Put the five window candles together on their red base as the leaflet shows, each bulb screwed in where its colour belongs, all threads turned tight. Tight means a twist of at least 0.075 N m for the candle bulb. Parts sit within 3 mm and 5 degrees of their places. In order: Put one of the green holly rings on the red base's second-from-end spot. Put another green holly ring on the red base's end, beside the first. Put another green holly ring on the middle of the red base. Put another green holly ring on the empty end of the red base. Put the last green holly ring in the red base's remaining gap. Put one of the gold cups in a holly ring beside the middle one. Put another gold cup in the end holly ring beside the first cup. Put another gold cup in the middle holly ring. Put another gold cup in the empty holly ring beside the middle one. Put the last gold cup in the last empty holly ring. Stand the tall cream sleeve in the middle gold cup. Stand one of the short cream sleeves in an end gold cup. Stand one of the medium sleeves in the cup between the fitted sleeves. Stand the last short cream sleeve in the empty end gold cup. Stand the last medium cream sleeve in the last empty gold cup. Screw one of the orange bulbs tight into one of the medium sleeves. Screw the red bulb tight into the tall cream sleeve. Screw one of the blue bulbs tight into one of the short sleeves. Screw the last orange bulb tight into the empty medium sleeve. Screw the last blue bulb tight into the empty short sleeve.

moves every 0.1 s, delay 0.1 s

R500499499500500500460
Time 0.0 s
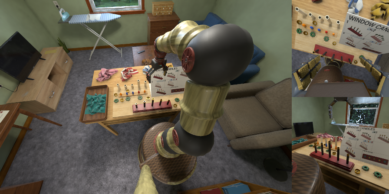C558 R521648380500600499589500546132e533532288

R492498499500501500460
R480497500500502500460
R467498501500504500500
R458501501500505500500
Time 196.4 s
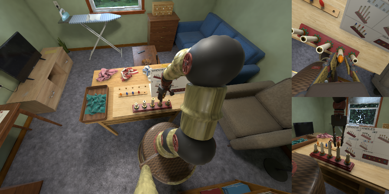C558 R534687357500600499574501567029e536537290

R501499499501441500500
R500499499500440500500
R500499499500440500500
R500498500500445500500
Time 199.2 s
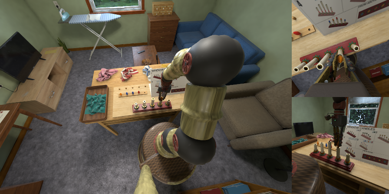C558 R535687358500600499596500472020e535537291

R500499499501560500500
R500499499500559500500
R500499499500559500500
R500499499500559500500
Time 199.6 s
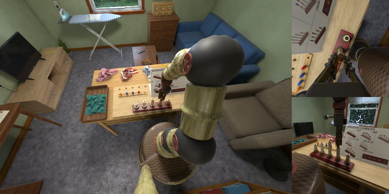C558 R535687358500600499543499410020e535537291

R500499499500559500500
R500499499500559500500
R500499499500560500500
R500499499500560500500
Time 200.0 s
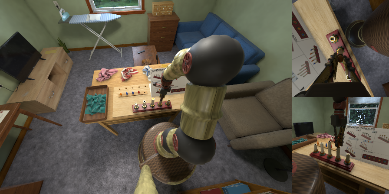C558 R535687358500600499463499407020e536537291

R500499500500559500500
R500499500500555500510
R500499500500536500509
R500499500500515500500
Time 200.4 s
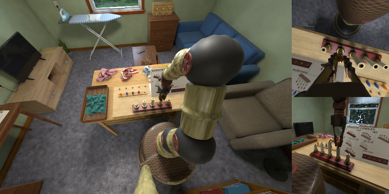C558 R535687358500600499407499464020e536537291

hold
hold
hold
R501498498500496500500
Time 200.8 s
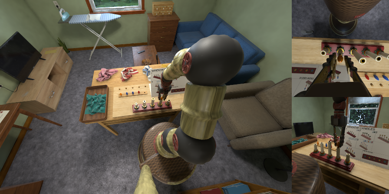C558 R534687358500600499403500477029e536537291

R501498498500477500500
R500498499500456500500
R500499499500443500500
R500499499500441500500
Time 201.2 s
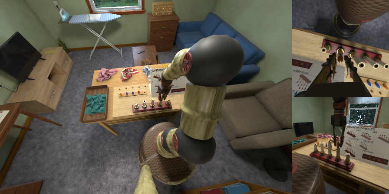C558 R535687357500600499414499449029e535537291

R500499499500441500500
R500498499500441500500
R501498499500440500500
R501498499500440501500
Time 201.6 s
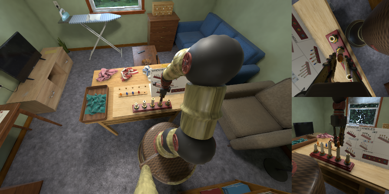C558 R534687357500600499480499402029e535537291

R501499499500441501500
R500499499500441500500
R500499499500441500500
R500498499500441500500
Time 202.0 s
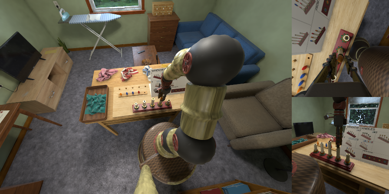C558 R534687357500600499559500420029e535537291

R501498499500441500500
R501498499500440500500
R500499499500441500500
R500499500500441500500
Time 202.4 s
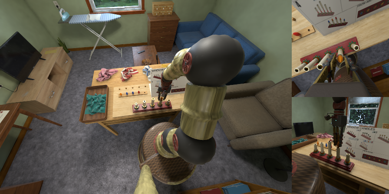C558 R535687357500600499600500490029e536537291

R500499499500441500500
R501498499500441500500
R501498499500441500500
R500498499500440500500
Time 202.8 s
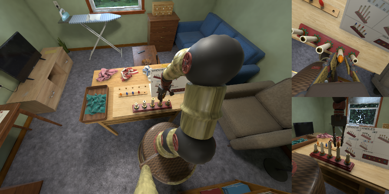C558 R535687357500600499574501567029e535537291

R500499499500440500500
R500499499500445501500
R501499499500464501500
hold
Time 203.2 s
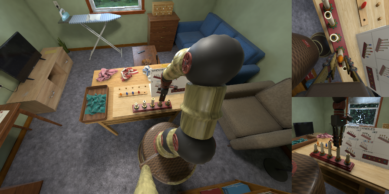C558 R534687357500600499502501600029e536537291

hold
R500498499501500500485
hold
hold
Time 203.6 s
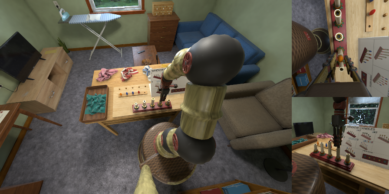C558 R535687357500600499489501599029e536537291

hold
hold
hold
hold
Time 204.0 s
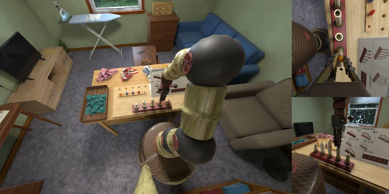C558 R535687358500600500489500599020e536537291

R500499499500500500493
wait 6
R500499499500523500500
R500499499500546500500
R500499499500559500500
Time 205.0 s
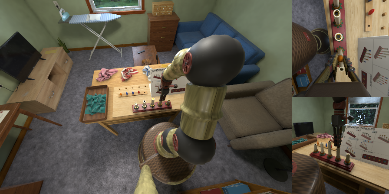C558 R534687358500600500499500600020e535537291

R500499499500559500500
R500499499500559500500
R500499499500559501500
R500499499500560501500
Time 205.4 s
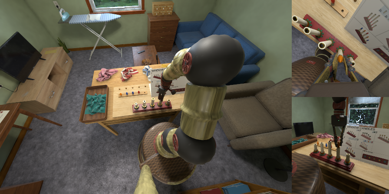C558 R534687358500600500573500569020e535537291

R500499499500560501504
R500500499500559500500
R500500499500559500500
R500500499500559500500
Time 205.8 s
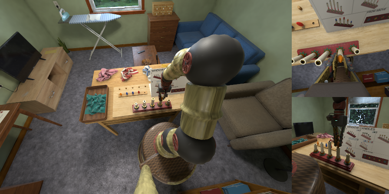C558 R535687358500600499600500492020e535537291

R500500499500560501500
R500500499500560500500
R500500499500559500500
R500500499501559500500
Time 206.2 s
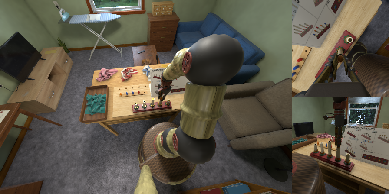C558 R535687358500600499561499421020e535537292

R500500499501560500500
R500500499500560500500
R500500499500560500500
R500500499500560500500
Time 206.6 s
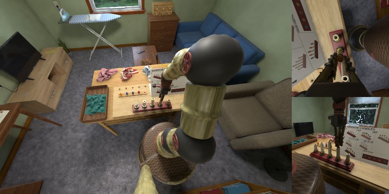C558 R535687358500600499483499402021e535537292

R500500499501560500500
R500500499500560500500
R500499499500556500500
R501499499500537500500
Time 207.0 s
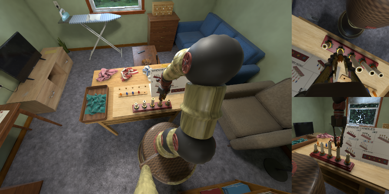C558 R534688358500600499415500447021e535537291

hold
R500499499500503500500
hold
hold
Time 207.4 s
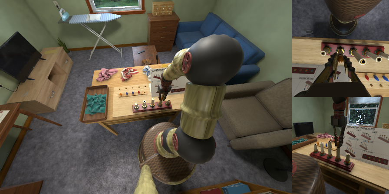C558 R535688358500600499403500476020e536537292

R500499499500501500514
hold
hold
hold
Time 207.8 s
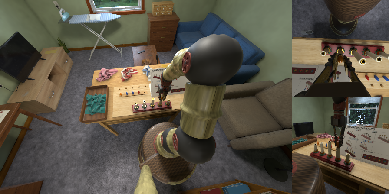C558 R534688358500600499403500477020e535537292

hold
hold
hold
hold
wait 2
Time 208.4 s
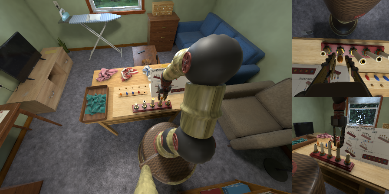C558 R534688357500600499403500477034e535537292

R500487499500491500500
R499476500500480500504
R494469504501467500500
R488472508500457500500
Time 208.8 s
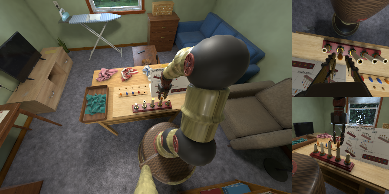C558 R534682358500600499408500460034e535536288

R478480515500452500500
R470490522500451501500
R463499526499450501500
R460503528499450500500
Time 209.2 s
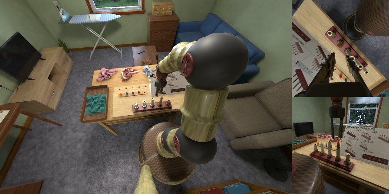C558 R524675365500600500453500412038e533535288

R459507529500450501500
R460511528501450501500
R462515526501449501500
R463519525501449501500
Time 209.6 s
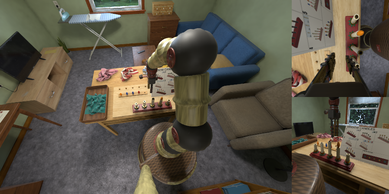C558 R508679376501600499522499402038e528539300

R464524525500450501500
R465528525500450501500
R466530525501450501500
R467530524501450502500
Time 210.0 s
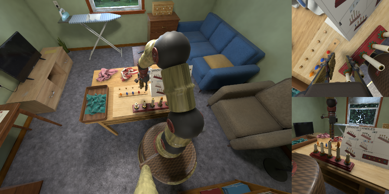C558 R493690386501600499581498441038e519546314

R471527520501455502500
R476524517501461501500
R484520511501469501500
R492517506501477501500
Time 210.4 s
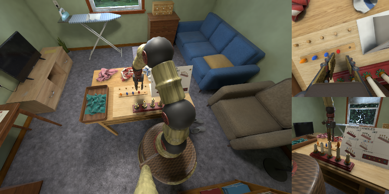C558 R482701394501600499600499498038e511556325

R498510502501488501500
hold
hold
hold
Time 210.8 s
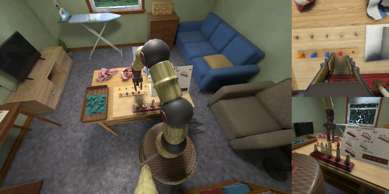C558 R481704395500600499599500513038e509559328

hold
hold
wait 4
R501508499
R502519499
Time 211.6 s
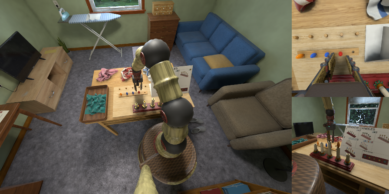C558 R481705395500600500599500513038e509559328

R502527499
R501527500
R501523499
R501518499
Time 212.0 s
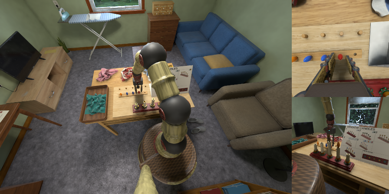C558 R481716395500600499599500513038e508565332

R501509499
hold
hold
R501498499500500500472
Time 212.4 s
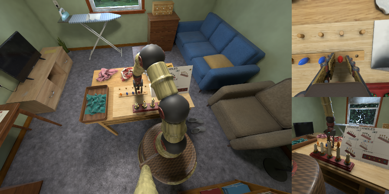C558 R481720395500600500599500513038e507568335

hold
hold
hold
hold
hold
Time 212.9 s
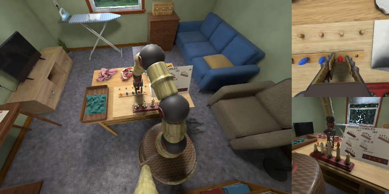C558 R481720395500600499599500513034e507568335

hold
hold
hold
hold
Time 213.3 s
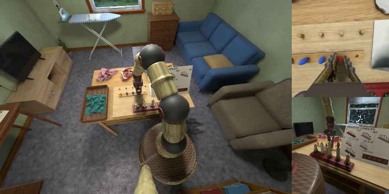C558 R481720395500600499599500513020e507568335

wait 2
R501489499
R501478499500498500500
R504468496500492500500
R509465490500483500500
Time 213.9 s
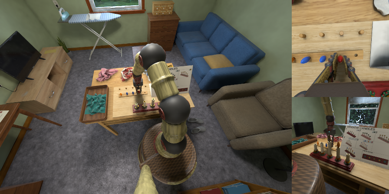C559 R481716395500600500599500513019e508565333

R515466483500469500500
R519469478500458500500
R522472475499452500500
R522472475499451499500
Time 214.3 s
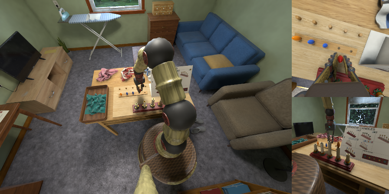C558 R486703389500600500586500550019e513555323

R522472475499450499500
R522473475500450499500
R522472475500450500500
R522472474500450499500
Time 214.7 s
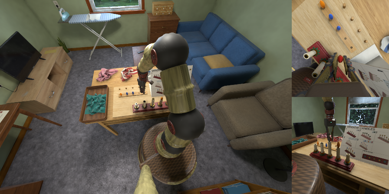C558 R494692380499600500534500594019e519546312

R523472474499450499500
R523472474499450499500
R522472475499450499500
R522472475500450499500
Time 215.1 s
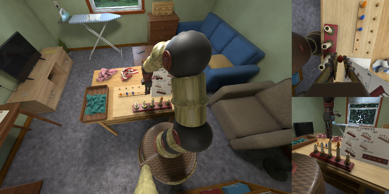C558 R503681370499600500465500594019e526539298

R522472475500451499500
R521473475499453500500
R518477479499459499500
R514484484499465499500
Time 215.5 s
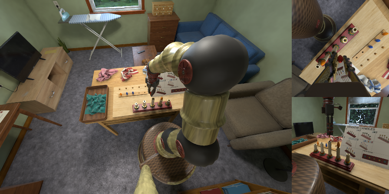C558 R511670360499600500414499551019e532533282

R510495490499472499500
R506503494499478500500
R502504498500487500500
R501501499
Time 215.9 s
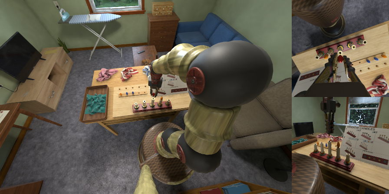C558 R515668356500600499401500511019e533532277

R501499499500499500500
hold
R501498499
hold
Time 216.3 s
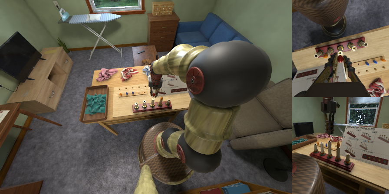C558 R516668355500600499400500506019e533532277

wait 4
R500506499
R500514499
R501518499
R501516500
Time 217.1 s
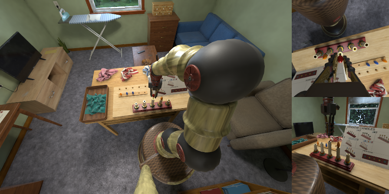C558 R515672355500600499400500506019e533533279

R501512499
R501509499
R501506499
R501505499
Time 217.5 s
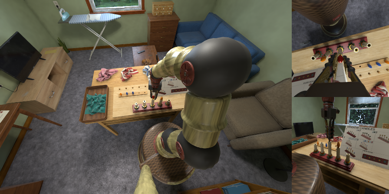C558 R516677355500600499400500506019e532534283

R500503499
hold
hold
R501501499500522500500
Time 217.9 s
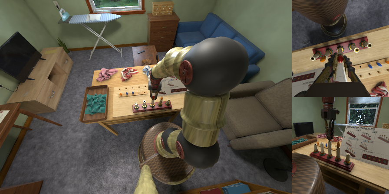C558 R515678355500600499400500506019e531535284

R501501499500545500500
R501501499500558500500
R500501499500559500500
R500501499500560500500
